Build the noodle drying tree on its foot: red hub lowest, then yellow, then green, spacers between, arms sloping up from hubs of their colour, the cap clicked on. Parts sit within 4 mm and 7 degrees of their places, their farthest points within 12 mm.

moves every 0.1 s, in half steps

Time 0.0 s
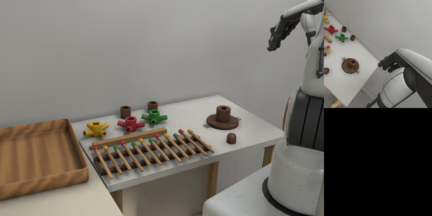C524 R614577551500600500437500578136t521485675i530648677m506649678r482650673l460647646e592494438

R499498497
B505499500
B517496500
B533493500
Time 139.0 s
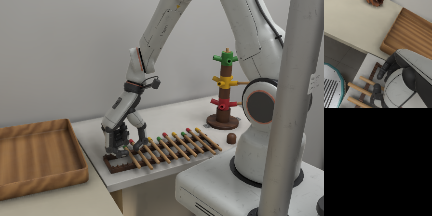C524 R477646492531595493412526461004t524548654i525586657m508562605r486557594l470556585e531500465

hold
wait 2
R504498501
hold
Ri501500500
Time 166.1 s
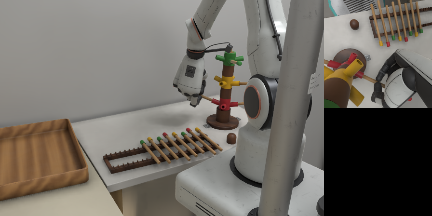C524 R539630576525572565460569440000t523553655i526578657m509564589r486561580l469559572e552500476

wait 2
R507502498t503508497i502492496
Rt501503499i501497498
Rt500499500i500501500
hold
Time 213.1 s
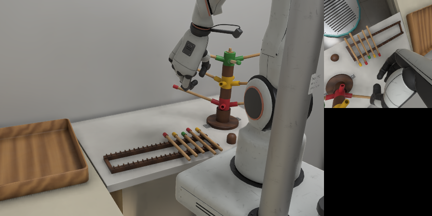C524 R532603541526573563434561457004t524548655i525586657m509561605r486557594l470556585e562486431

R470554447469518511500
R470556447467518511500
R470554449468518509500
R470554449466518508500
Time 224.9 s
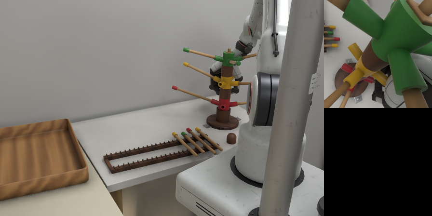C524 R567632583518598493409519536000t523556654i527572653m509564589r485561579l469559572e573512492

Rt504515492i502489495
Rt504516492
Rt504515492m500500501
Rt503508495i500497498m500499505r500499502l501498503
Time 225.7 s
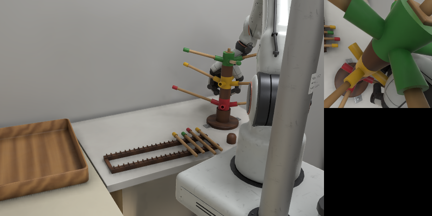C524 R567633583518598493409519536003t525549655i526584657m509562601r486558592l469556583e573512492

Rt500494500m499500503r500500503l501500503
Ri500501500
Rt500499500i500499500m500500503
hold
Rt500501500
Rt500502500m500500501
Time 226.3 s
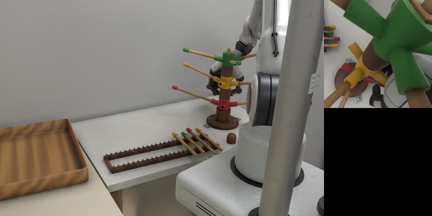C524 R567633583518598493409519536008t525545655i525586657m509562605r486558594l470556585e573512492

R499492497t500502500
R497478501t500502500
R496464507t500502500
R494452513499498502500
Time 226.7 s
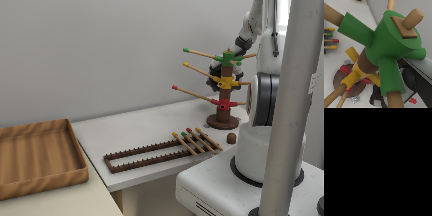C524 R567628584518598493409519536005t525547655i525586657m509562605r486558594l470556585e573511491

R493442517496492507500
R488428517496482511500
R483424516502474513500
R474426509509468511500
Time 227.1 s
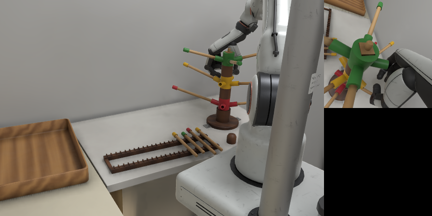C524 R563613588511599496403512522005t525548655i525586657m509562605r486558594l470556585e573512492

R471432499514462510500
R470436495516460509500
R469440491519460508500
R468442488520462508500
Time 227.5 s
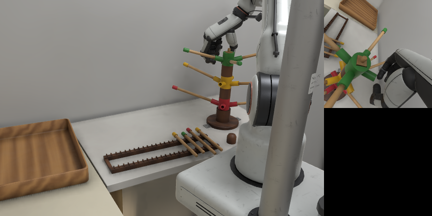C524 R556599588504599512400505493005t525548655i525586657m509562605r486558594l470556585e572510489

R470444482519464508500
R470442474515468507500
R466440462510472507500
R462438440503478509500
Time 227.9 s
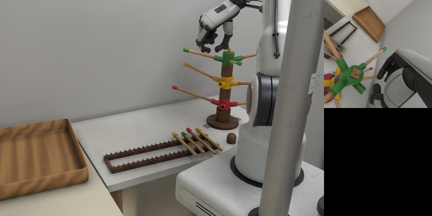C524 R549586582495597523404502471005t525548655i525586657m509562605r486558594l470556585e570504483

R460446421496486507500
R461466408491490503500
R461496404487490500500
R460530400487488496500
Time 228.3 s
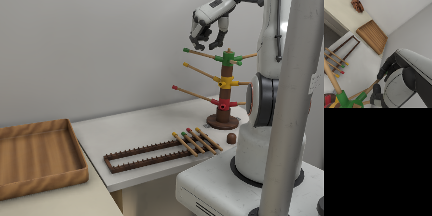C524 R540582563491598518407499463005t525548655i525586657m509562605r486558594l470556585e566496470

R460554398486490491500
R463570403485494489500
R466580408481496486500
R467586410480500483500
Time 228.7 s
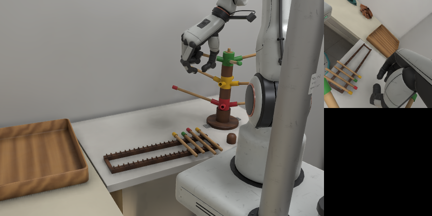C524 R532598542501600507409503459005t525548655i525586657m509562605r486558594l470556585e562492462

R468588415482502484500
R467590417482504484500
R468588419484504483500
R472590422487504481500
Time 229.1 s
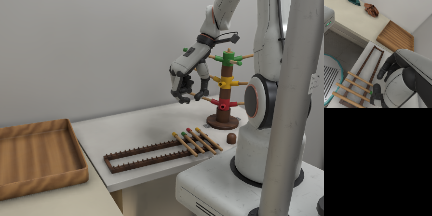C524 R526618523515599494409511461005t525548655i525586657m509562605r486558594l470556585e558492462

R474590427491502481500
R478586441497502482500
R484580457503500484500
R490570478505498489500
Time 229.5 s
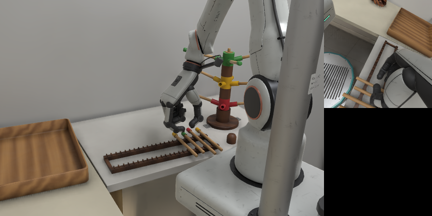C524 R522637512529595491411524461005t525548655i525586657m509562605r486558594l470556585e552495466

R496558492506498494500
R501540498
R501526498
R503510499
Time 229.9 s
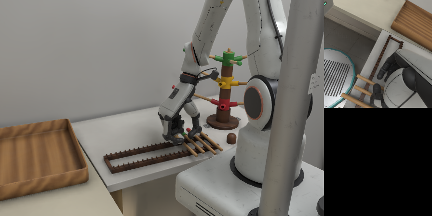C524 R522646512531595493412526461005t525548655i525586657m509562605r486558594l470556585e549498471

hold
hold
hold
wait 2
R500500500
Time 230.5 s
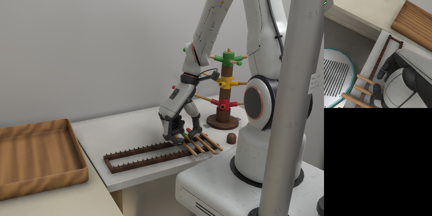C524 R522646512531595494412526461005t525548655i525586657m509562605r486558594l470556585e550498471

hold
R500498500
hold
hold
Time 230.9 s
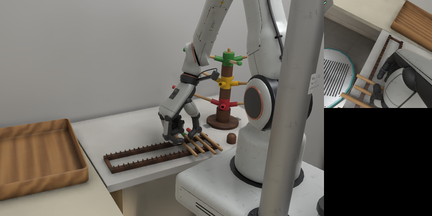C524 R522646512531595494412526461005t525548655i525586657m509562605r486558594l470556585e550498471

R502508501
R504518501
R504522499
R503522499
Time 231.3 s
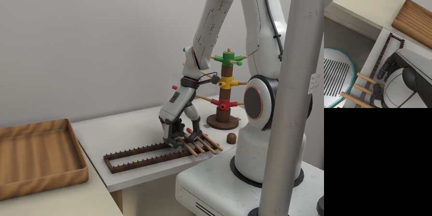C524 R522650512531595493412526461005t525548655i525586657m509562605r486558594l470556585e549499474

R501518498
R501512498
R501506498
hold
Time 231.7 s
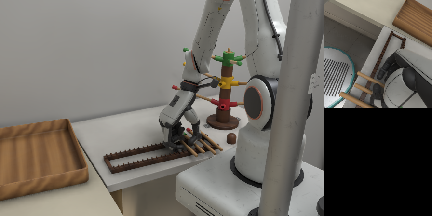C524 R522652512531595493412526461005t525548655i525586657m509562605r486558594l470556585e548501476

hold
Rt500502500i500497500
Rt500504500i501495500
Rt500504500i501495500
Rt500504500i501495500
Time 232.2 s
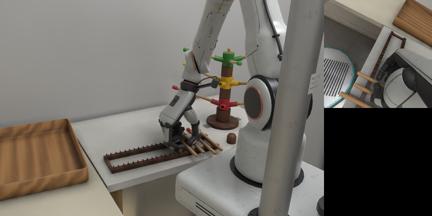C524 R522652512531595494412526461000t525551655i526581657m509562605r486558594l470556585e548500476

Rt500503500i500495500
Rt500503500i500495500
Rt500499499i500499499
Rt500503498i500497498m500500499r500500499l500500499
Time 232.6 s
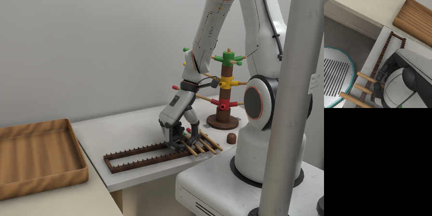C524 R522652512531595494412526461000t525552655i526578657m509562605r486558594l470556585e548500476

Rm500500496r500500496l500500497
Ri500496498m500499495l501500496
Rt501504498i501496498m500500495r500500496l501501496
Rt501505498i501495498m500500496r500501496l501501497
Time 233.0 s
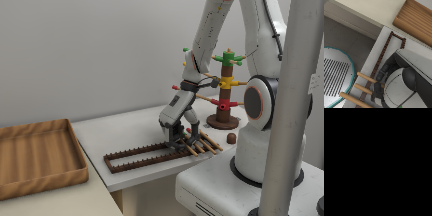C524 R522652512531595494412526461000t525553655i526578656m509562600r486558589l470556580e548500476

R502498501m500500496r500501496l500501497
R503482499t500506497i501494497m500500496r500501496l500501497
R503464499t500507497m500501496r500501497l500501497
R502444501495500503500t500508496i501493496m500501496r500501497l500501497
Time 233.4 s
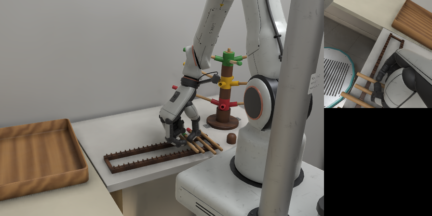C524 R522647512530595493412526461000t524553655i526578657m509563594r486559584l469558576e549499473

R506426506491500503500t501507497i501493497m500501496r500501497l500501497
R519406520491502501500t501508496i501492496m500501496r500501497l500501497
R530394530492504498500t501509496i502492496r499501497
R538386539493504496500i502491495r499501498
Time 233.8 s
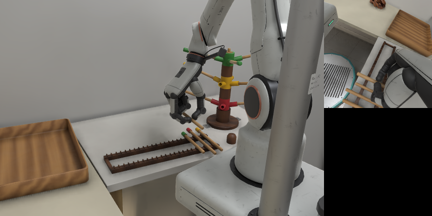C524 R527626517529595488411522461000t524553655i526578657m510564590r486560581l469559573e554494465

R543388543494506494500m500500499r499501498
R547390546496508492500
R549390551500508494500
R552392554504510495500
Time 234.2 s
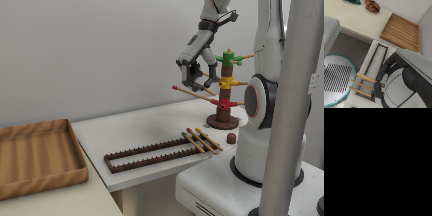C524 R537602527530594487409525466000t525553655i526578657m510564589r485560580l469559573e558491459

R556398557504514495500
R560408564506520495500
R564416572509526497500
R565430581509534499500
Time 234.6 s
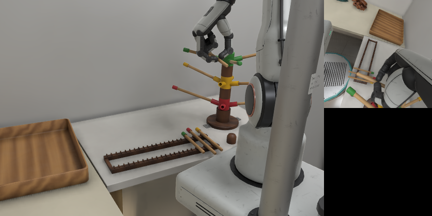C524 R550582541529595487405527484000t525553655i526578657m510564589r485560580l469559573e562491459

R567444588509540499500
R567460594509542499500
R569474597509544499500
R572490600508544500500
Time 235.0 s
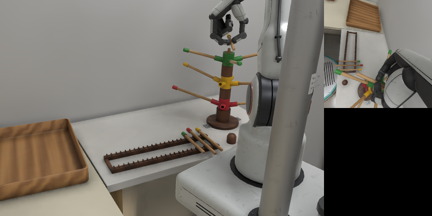C524 R564574562524596483405526516000t525553655i526578657m510564589r485560580l469559573e567495469

R573506602510542503500
R567528600512538502500
R560546596514534502500
R547566584515530505500
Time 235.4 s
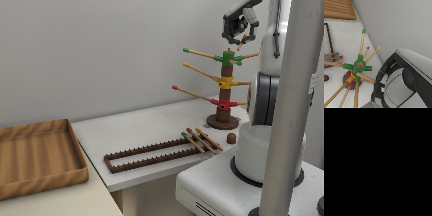C524 R578582583516597483413522543000t525553655i526578657m510564589r485560580l469559573e575505483

R535582569517528505500
R522588551520520504500
R514582536522510503500
R510566522524506503500
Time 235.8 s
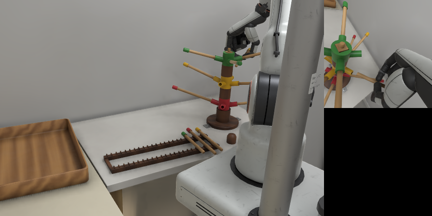C524 R582600594510599493418513556000t525553655i526578657m510564589r485560580l469559573e578509488

R507546511522504503500
R503526499516504501500
R495512490512504502500
R490506484
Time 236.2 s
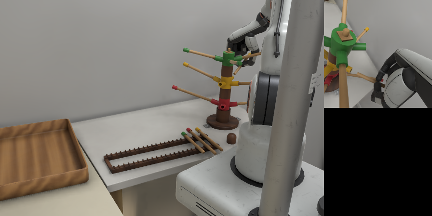C524 R582605595509600502420506559000t525553655i526578657m510564589r485560580l469559573e579507484

R487504481t501507497i501494497r500501499l501501499
R491502487t501504498i501496498
R496500492r500501500l501500500
Ri500496498
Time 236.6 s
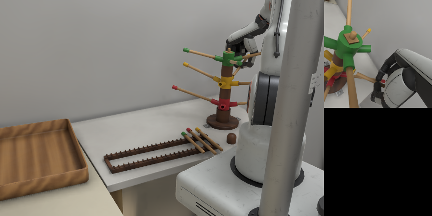C524 R580606593509600503420505559000t525553655i527578657m510564589r486561580l469560572e578505482

Rm500500501r500500501
hold
hold
R499496497
hold
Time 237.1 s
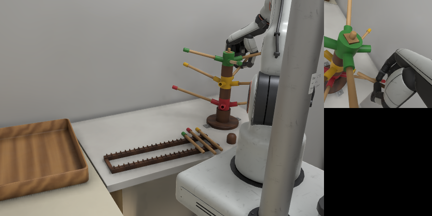C524 R580606593509600503420505559000t525553655i526578657m510564590r486561580l469559572e578505482

hold
hold
R497502495499496502500
R498504493497494503500
R498504493
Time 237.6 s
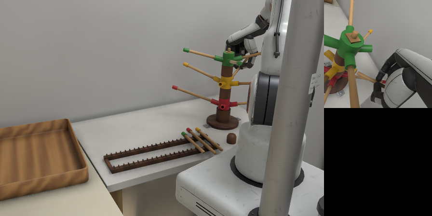C524 R580607592507600502418505557000t525553655i526578657m510564590r486561580l469559572e578506483

R498500493
R495500490
R494500492
R494500492
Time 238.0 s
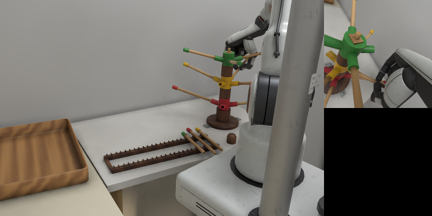C524 R579608591507600502418505557000t525553655i526578657m510564590r486561580l469559572e578505483

R495500490
R496498492
hold
hold
hold
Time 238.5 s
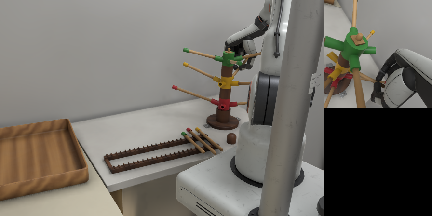C524 R579608590507600502418505557000t525553655i526578657m510564590r486561580l469559572e578505482

R493500487
R488502479502500501500
R485502474504500499500t500505498i501495497
R485502474t501506498i501494497m500500499r500500499
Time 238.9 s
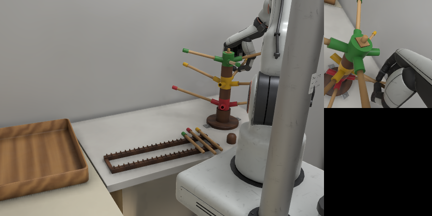C524 R576608587507600503418504557000t524553655i526578657m510564590r486561580l469559572e577502479

R485504474503498499500t501507497i501493496
R486504477t502508497i502492496
Rt502509496i502491495
hold
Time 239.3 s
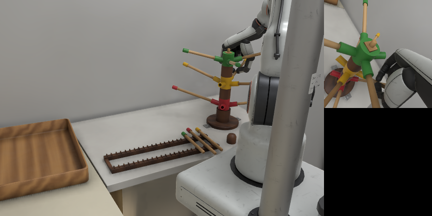C524 R575609584508600505418504557000t523553655i526578657m510564589r486561580l469559572e575500476

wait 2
Rt502505498i501495498
Rt500501500i500499500
Rt500499500i500501500
R497500495502500501500t500498500i500502500
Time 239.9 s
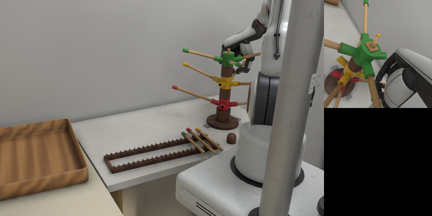C524 R574609584508600504418504557000t523552655i526578657m510564589r486561580l469559572e575500476

Rt500497500i500503500
Rt500497500i499504500m500500501r500500501l500500501
R499498497t501496500i499506500m500499507r500498506l500499502
Rm499499508r500498505l501497507
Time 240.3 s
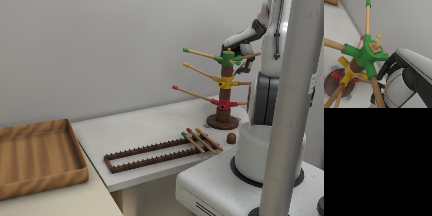C524 R574609584507600505418503557003t524549655i526584657m510563593r486559583l469558574e575500476

Rm499500508r500498509l501498505
Rm499500508l502497505
Ri500500499m500499507r500499507l501498504
Rm500499505r500500503l501498504
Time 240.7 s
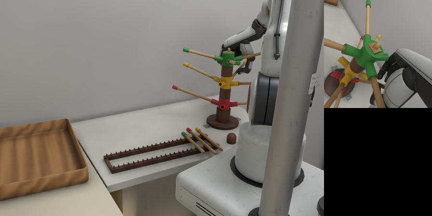C524 R574609584508600505418503557005t524547655i526586657m509562603r486557592l470555581e575500476

Rm500500503r500500503
Rl500501502
R501490498
R500474500l500501501
R499460502501500498500
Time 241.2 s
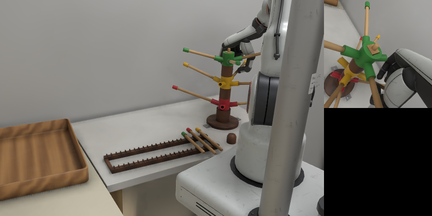C524 R574607584508600505418503557005t524547655i526586656m509562605r486558594l470555584e575500475

R499456502504496495500l500500501
R494450500507492490500
R484442497513486485500
R469436491518478483500
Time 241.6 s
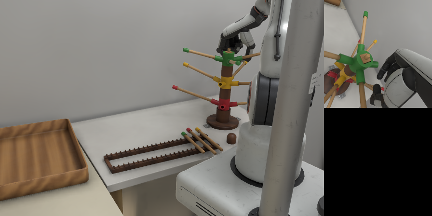C524 R573596585514598512415506552005t524547655i526586656m509562605r486558594l469555585e572496470

R455434484518472483500
R445438475516468482500
R447450467512464483500
R453462462509462484500
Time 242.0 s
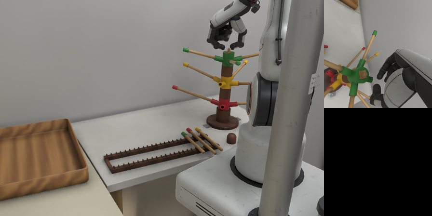C524 R563583581523593528406513532005t524547655i526586656m509562605r486558594l469555585e567491458

R458472460505462485500
R457480455502462486500
R457486449502464488500
R459496441497464489500
